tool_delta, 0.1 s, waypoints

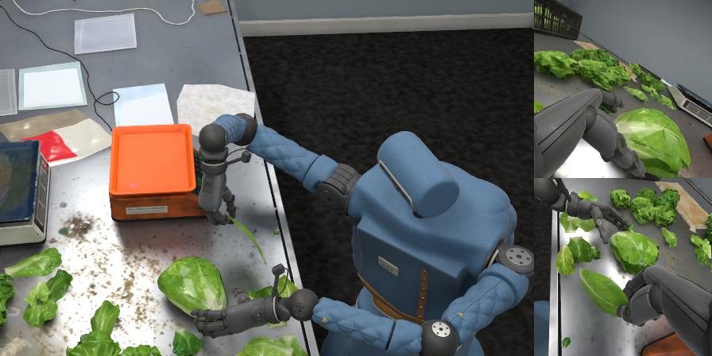R -39 1273 1376, 44 88 19, -49 41 -77, 0, tips 17 41 123, 24 55 125, 6 54 124, -13 42 57. L -61 1329 1131, -60 44 67, 72 -7 69, 96, tips 17 12 122, 29 -104 124, 6 -106 125, -18 -107 121. Camera 1382, 3 64 77, 100 -4 0

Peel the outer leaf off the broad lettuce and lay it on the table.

R487518546500500500501t503517493i499491497m500493497r500499500 L512498517500499500500t500500500i500498499m500500500r500501500
